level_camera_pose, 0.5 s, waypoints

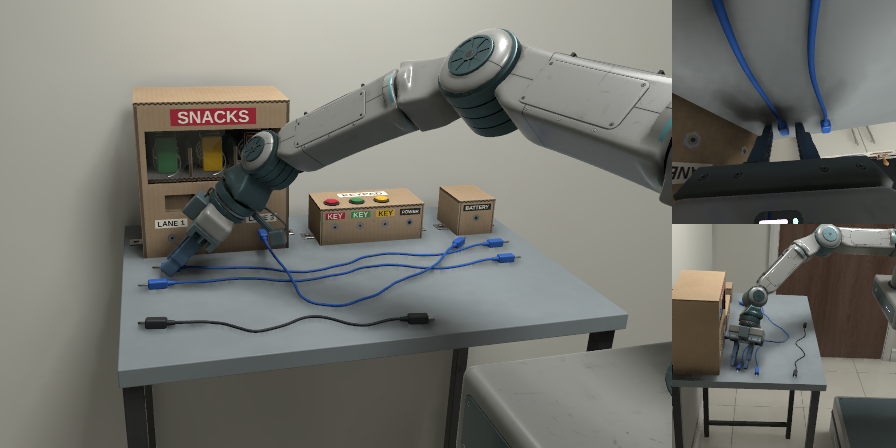R -236 426 972, -67 74 0, 0 0 -100, 32. Camera 441, 1 34 94, 100 -3 0
R441606493433574500500500400032

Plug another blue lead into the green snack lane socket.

R441607493433574500500500400000
